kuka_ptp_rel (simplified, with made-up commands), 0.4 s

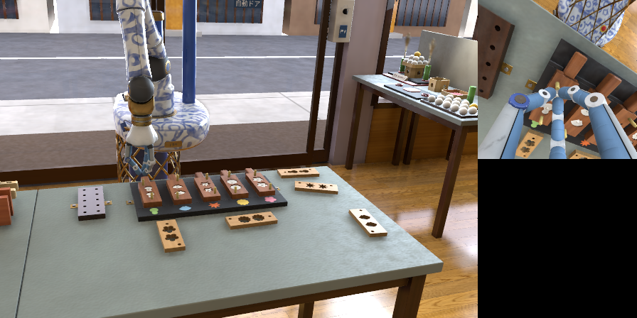R joints 32 28 20 132 -24 24 -82, 383 -84 83, -1 0 -100, 0 100 0, 5, tips 0 -11 147, 10 4 146, -8 6 146. Torso joints 576. Base. Camera 1715 -233 664, -88 30 -37, 30 95 5

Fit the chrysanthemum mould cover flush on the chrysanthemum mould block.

PTP_REL {A1 1.08, A2 -1.45, A3 1.27, A4 -0.04, A5 1.22, A6 1.52, A7 -1.06}
GRIP(58.1)
SET_thumb({thumb_x 0.0, thumb_y -22.7, thumb_z 0.2})
SET_index({index_x 19.5, index_y 12.0, index_z 0.9})
SET_middle({middle_x -20.0, middle_y 11.4, middle_z 1.0})
